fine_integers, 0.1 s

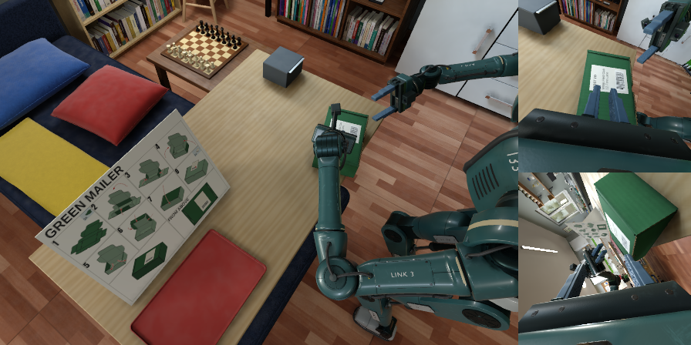R 428 -184 948, 42 89 -16, -34 -1 -94, 70. L 482 -25 945, 15 -77 -62, -98 -19 1, 17. Base. Camera 322 618 1704, 30 -44 -85, -82 -57 0
42795,-18393,94841,-16164,6313,-971,7017,48160,-2522,94515,18629,-15272,9003,1668,0,0,0

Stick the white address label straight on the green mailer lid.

42793,-18401,94833,-16161,6315,-965,7017,50045,-6165,92842,19194,-14769,9282,18,-1,-5,1
